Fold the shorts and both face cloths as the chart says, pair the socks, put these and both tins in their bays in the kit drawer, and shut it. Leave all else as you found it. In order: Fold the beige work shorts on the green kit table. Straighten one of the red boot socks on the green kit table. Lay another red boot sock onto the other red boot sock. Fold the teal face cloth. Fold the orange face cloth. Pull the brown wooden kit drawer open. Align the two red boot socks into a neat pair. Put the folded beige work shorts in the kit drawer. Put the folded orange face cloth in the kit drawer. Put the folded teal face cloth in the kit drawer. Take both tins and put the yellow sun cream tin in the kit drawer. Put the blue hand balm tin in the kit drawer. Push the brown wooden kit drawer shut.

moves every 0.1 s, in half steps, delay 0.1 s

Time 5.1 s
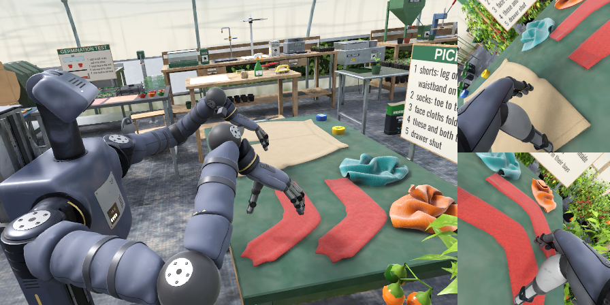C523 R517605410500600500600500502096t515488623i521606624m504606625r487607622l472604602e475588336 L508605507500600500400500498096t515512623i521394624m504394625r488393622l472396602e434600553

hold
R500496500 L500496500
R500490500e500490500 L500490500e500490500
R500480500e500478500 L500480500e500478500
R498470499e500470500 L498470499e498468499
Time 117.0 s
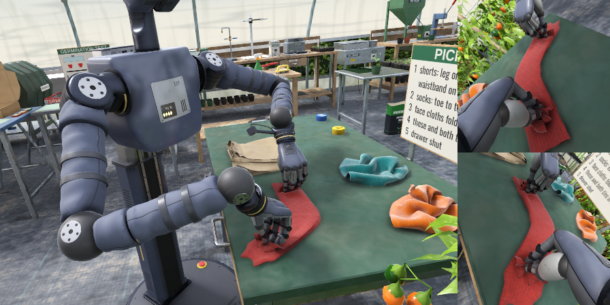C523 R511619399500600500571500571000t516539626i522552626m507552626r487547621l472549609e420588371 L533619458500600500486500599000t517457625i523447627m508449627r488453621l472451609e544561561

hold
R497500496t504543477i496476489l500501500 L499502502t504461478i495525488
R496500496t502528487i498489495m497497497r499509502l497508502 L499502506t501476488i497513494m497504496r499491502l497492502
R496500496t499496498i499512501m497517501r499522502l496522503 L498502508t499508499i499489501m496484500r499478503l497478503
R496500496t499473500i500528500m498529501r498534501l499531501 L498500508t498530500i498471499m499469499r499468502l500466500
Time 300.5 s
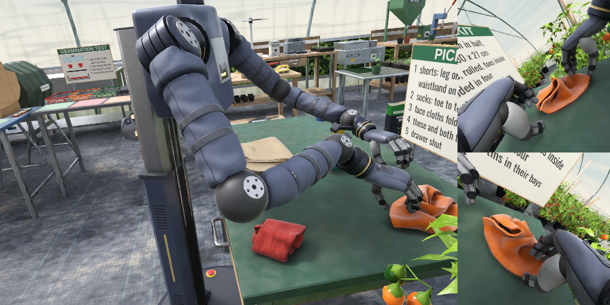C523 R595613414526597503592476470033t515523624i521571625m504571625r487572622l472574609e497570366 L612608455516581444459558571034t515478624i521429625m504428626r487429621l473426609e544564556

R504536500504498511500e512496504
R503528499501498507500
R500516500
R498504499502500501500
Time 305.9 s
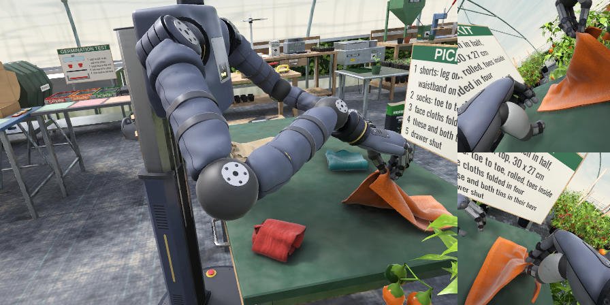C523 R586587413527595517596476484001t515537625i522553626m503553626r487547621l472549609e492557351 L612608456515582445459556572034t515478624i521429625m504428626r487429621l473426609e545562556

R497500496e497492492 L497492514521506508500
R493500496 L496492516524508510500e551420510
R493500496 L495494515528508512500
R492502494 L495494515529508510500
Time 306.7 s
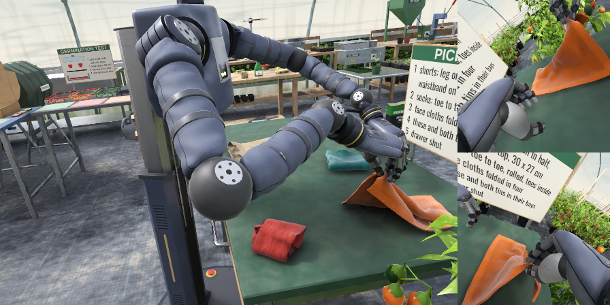C523 R583587411527595517596476484001t515537625i522553626m503553626r487547621l472549609e490555349 L609606463498597476461521589034t515478624i521429625m504428626r487429621l473426609e562534558

R482502491 L470502510514478512500
R479504487 L462504510512474513500
R479506489 L456504507512472513500
R479506489 L454504506513472511500
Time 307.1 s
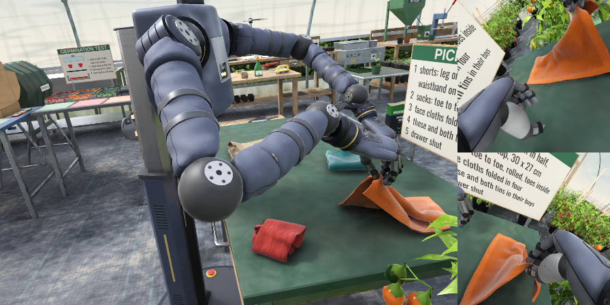C523 R579588409527595517596476484001t515537625i522553626m503553626r487547621l472549609e486554347 L603607466492599487447507585034t515478624i521429625m504428626r487429621l473426609e565524557

R477506488 L454502502509472509500e493514510
R477508488500498500500 L449502495502472505500e487528513
R477508488 L445502488496470500500
R473510487502498501500 L442500482493470496500
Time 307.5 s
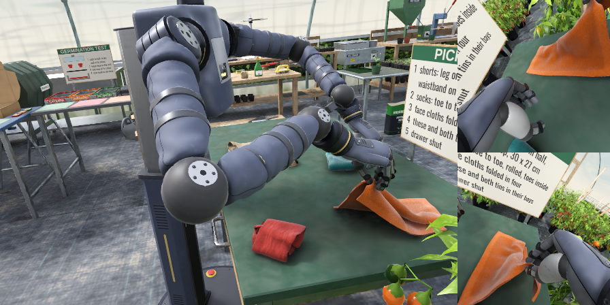C523 R575589406527595517596476485001t515537625i522553626m503553626r487547621l472549609e480553344 L592608466488599491430498572034t515478624i521429625m504428626r487429621l473426609e563527560

R472510488 L437500473491470496500
R473512487503498499500 L437500466490470497500
R473514487 L437500461490472497500
R472514488 L439500461488476492500e486556470
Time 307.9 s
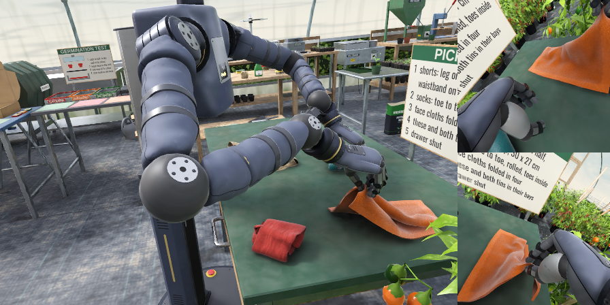C523 R569592403527595518596476486001t515537625i522553626m503553626r487547621l472549609e474549341 L579608460494598483416504554034t515478624i521429625m504428626r487429621l473426609e558540560

R472516488501498498500 L439502461487482485500
R470518487 L441502457487490480500
R470520489501498498500 L443502453487496478500
R471520490502498496500 L446502451485498477500e475556456
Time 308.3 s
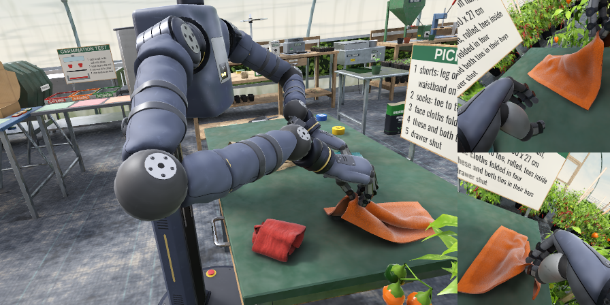C523 R563595401527594519596475487001t515537625i522553626m503553626r487547621l472549609e467546339 L566608451506596474410517540034t515478624i521429625m504428626r487429621l473426609e554554553

R474520489502498496500 L453502452487500478500e478548455
R479516492501498498500 L464500460491500482500e481538462
R485512495 L476502472493498487500e485526472
L487502487e492514485
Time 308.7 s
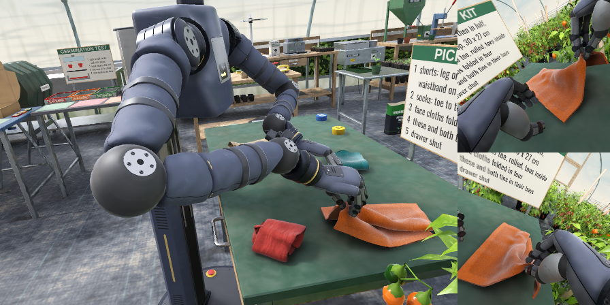C523 R557599398529593521596473488001t515537625i522553626m503553626r487547621l472549609e461544338 L557608440522591465414535537034t515478624i521429625m504428626r487429621l473426609e549565544

hold
hold
R500500500 L502500501
hold
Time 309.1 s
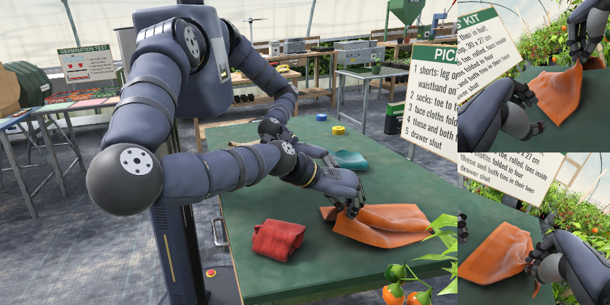C523 R556600398529593521596473488001t515537625i522553626m503553626r487547621l472549609e460543338 L555608439524590463415538536034t515478624i521429625m504428626r487429621l473426609e548566542

hold
L498502490501498503500
L497506479502494505500
L497512465502490510500
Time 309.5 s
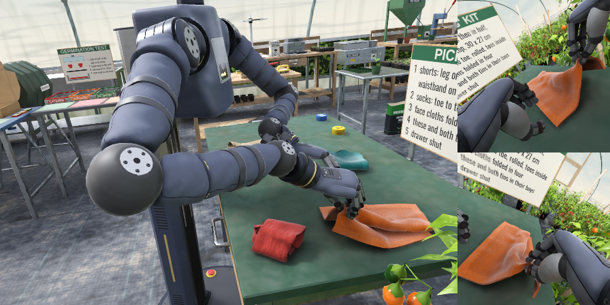C523 R556600398529593521596473488001t515537625i522553626m503553626r487547621l472549609e460543338 L555608437523590464414536535034t515478624i521429625m504428626r487429621l473426609e548567541

R500500500501500498500 L498516459503486513500
L499522462504484515500
L498528468504484515500e487516451
L500534478503484513500e488514461
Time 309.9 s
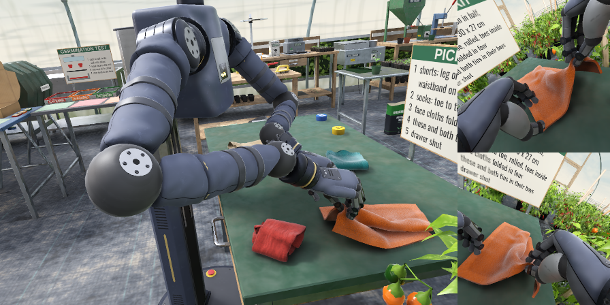C523 R556600398530593521595472488001t515537625i522553626m503553626r487547621l472549609e460543338 L554613429518593468407526526034t515478624i521429625m504428626r487429621l473426609e545571530

L501536485503486513500
L502530492502490510500
L502522496502494505500
L501512498
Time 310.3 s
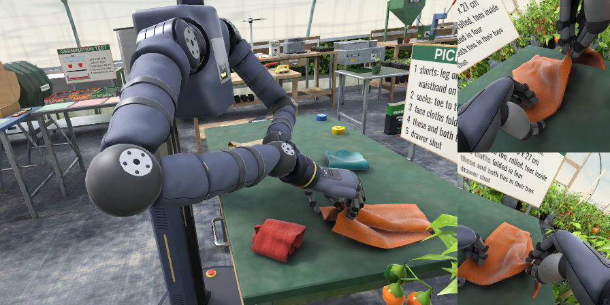C523 R556600398530593521595472488001t515537625i522553626m503553626r487547621l472549609e460543338 L554620426513595471403518518034t515478624i521429625m504428626r487429621l473426609e543574524

hold
L501506503500500500500
hold
hold
L503504499501500503500t500497501i500504500m500505500r500504500l500504500
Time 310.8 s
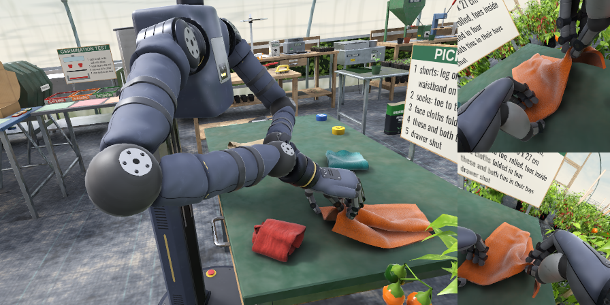C523 R556600398530593521595472488001t515537625i522553626m503553626r487547621l472549609e460543338 L554620426512595471403517517033t515477624i521429625m504428626r487429621l473426609e542575523

L503502499500500504500t500496501i500505500l500505500
L504502500501500503500t500495500i500505500m500506500r500504500l500505500
L504502500t500494500i500505500m500506500r500504500l500505500
L504500500501500498500t500494500i500505500m500506500r500504500l500505500
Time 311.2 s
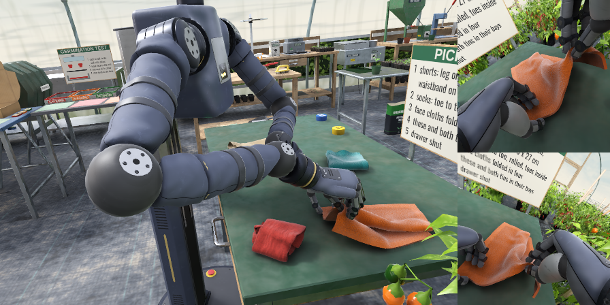C523 R556600398530593521595472488001t515537625i522553626m503553626r487547621l472549609e460544338 L555620426510596472403515517024t515473625i521434625m504434626r487433621l473431609e542574523

L504500500500500496500i500505500m500506500r500504500l500505500
L504500500498500495500t500495500i500505500m500506500r500504500l500505500
L505500498498500495500t500494500i500505500m500506500r500504500l500505500
L505500498498500495500t500494500i500505500m500506500r500504500l500505500
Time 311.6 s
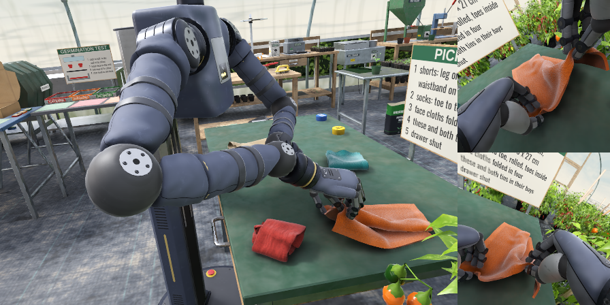C523 R556600398530593521595472488001t515537625i522553626m503553626r487547621l472549609e460543338 L556620426513595471403518517011t515467625i521441626m504441626r487438621l473438609e542574523

L504500500498500495500t500494499i500506500m500507499r500504500l500505500
Lt500493499i500506500m500507499r500504500l500505500
Lt500493499i500507499m500507499r500504500l500505500
Li500508498m500507499r500504500l500505500
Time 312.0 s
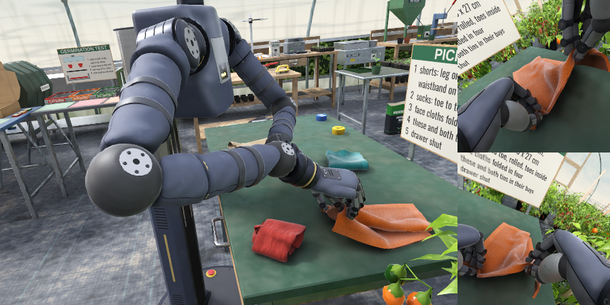C523 R556600398530593521595472488001t515537625i522553626m503553626r487547621l472549609e460543338 L557620425515594471404521517002t515463625i521445626m504447626r487443621l473444609e542574523

Li500505498m500503498r500507500l500506500
Lt501486496i499508498m501505498r500508500
Lt502479493i499510497m501506497
Lt502478492i499512496m501507497
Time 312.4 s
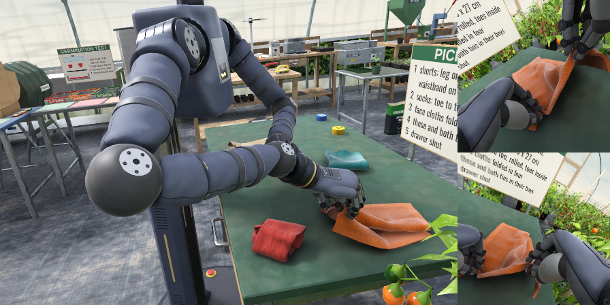C523 R556600398530593521595472488001t515537625i522553626m503553626r487547621l472549609e460543338 L557620425515594471404521517000t515462625i521448626m504449626r487451622l473451609e542574523

L502502501
Lt501482493m501508496
Li498510496
hold
L501494503
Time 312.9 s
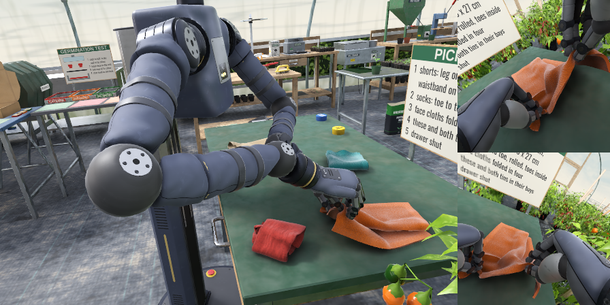C523 R556600398530593521595472488001t515537625i522553626m503553626r487547621l472549609e460544338 L557620425515594471404521517000t515458624i521451625m504449626r487453621l473451609e542574523

L500486504
L500482504e510492503
L500480504
L500480504
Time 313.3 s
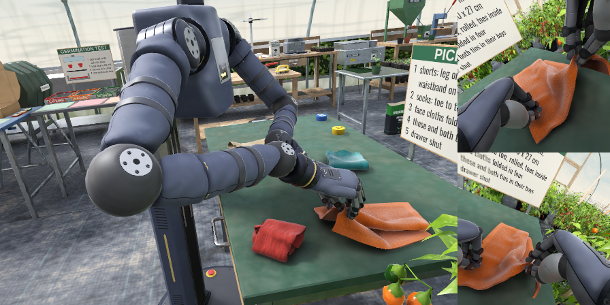C523 R556600398530593521595472488001t515537625i522553626m503553626r487547621l472549609e460543338 L557617426515594471404521517000t514457624i521450625m504452625r487453621l473451609e543574524

L498480504
hold
L499496502t502495499i500502499m500499500r500496500l500496500
hold
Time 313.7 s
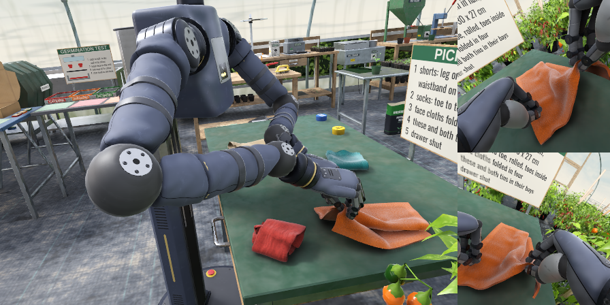C523 R556600398530593521595472488001t515537625i522553626m503553626r487547621l472549609e460543338 L557614427515594471404521517000t514457624i521450625m504452625r487453621l473451609e544573524

L500500500t501496499
Lt501499499i500499500m500499500
Lt501499499
hold
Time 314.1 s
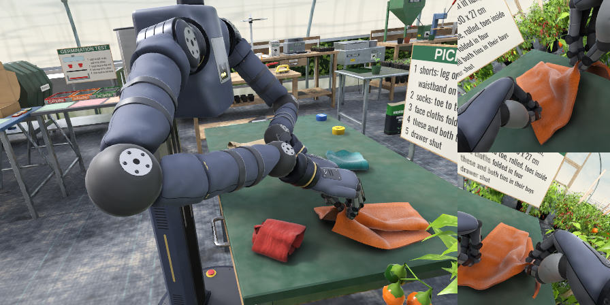C523 R556600398530593521595472488001t515537625i522553626m503553626r487547621l472549609e460543338 L557614427515594471404521517000t514459625i521450625m504450625r487449621l473447609e544573524

Lt501497499i500499500m500501500
Lt501496499
Li500499500m500501499
Lt501497499
hold
Lt501496499
hold
hold
hold
hold
hold
Lt501497499
Li501499500
hold
hold
Li500498500
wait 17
Li501498500
hold
hold
hold
hold
hold
hold
hold
hold
R498498499 L497500501499500497500t500498499i500496501r500499500
R498494499 L494500499501502494500t500504500i501492502m500494501r500493501l499494501
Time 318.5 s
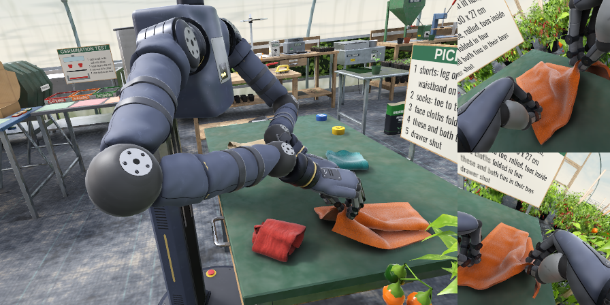C523 R556600398530593521595472488001t515537625i522553626m503553626r487547621l472549609e460543338 L557614427516594471404521517000t514460624i522451625m504450625r487449621l473447609e544573524

R498492499 L489502499501502489500t500513500i500483502m500489501r500488501l498487501
R498488499 L486502497498502486500t500517500i502481501m500486500r500485500l500485500
R496486498 L483502498498502486500t501514500i500484500m500487500r501491499l501491499
R496486498 L483502498498502486500t501507500i499492499m500491500r500492500l501493499
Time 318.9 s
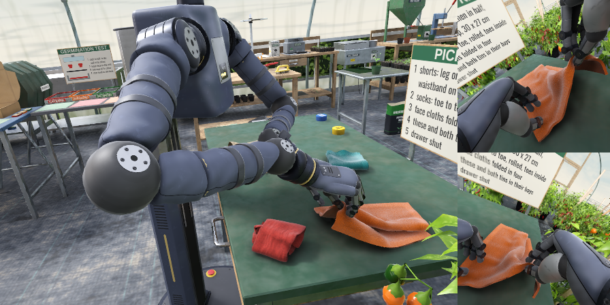C523 R556598398530593521595472488001t515537625i522553626m503553626r487547621l472549609e460542337 L555614427523593470406529518022t513473624i523435627m504438625r487436622l472433610e543574524

R499486497 L483502498499502484500
R499486497 L483502498499502484500i499500499e494504490
R496488498 L483502498498502486500t500499500r500499500e496502491
R496488498 L485502499498502486500
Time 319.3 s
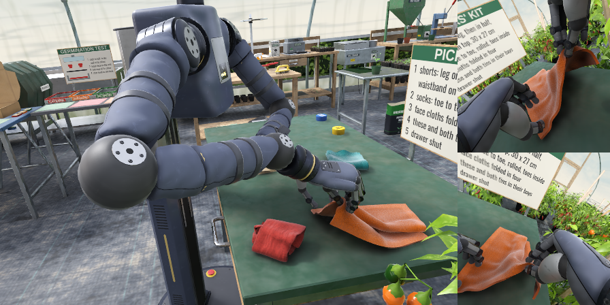C523 R555595397530593521595472488001t515537625i522553626m503553626r487547621l472549609e460540336 L551614426533589469410540519032t514477624i521430626m504431626r487430622l473429609e541575522

R498490499 L487502498499502488500t501499500
R500494500 L491502500499502493500
hold
hold
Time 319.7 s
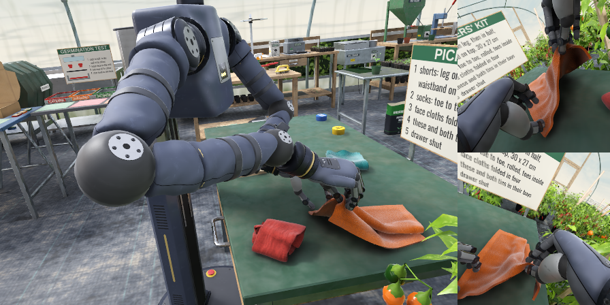C523 R555594397530593521595472488001t515537625i522553626m503553626r487547621l472549609e459538336 L549614426539586467414547520031t515476624i521430626m504431626r487430622l473429609e539576521

hold
hold
L494500499
L487500496498498499500
L479504492497498501500i500501500
